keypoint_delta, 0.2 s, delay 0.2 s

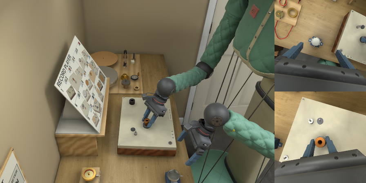R 81 868 857, -39 89 -25, -53 0 85, 37. L 220 782 619, -41 91 -6, -14 0 99, 110. Base. Camera 1790, 2 62 79, 100 -4 0

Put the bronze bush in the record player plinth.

R500491501497500503502501495 L500500500 B500500500
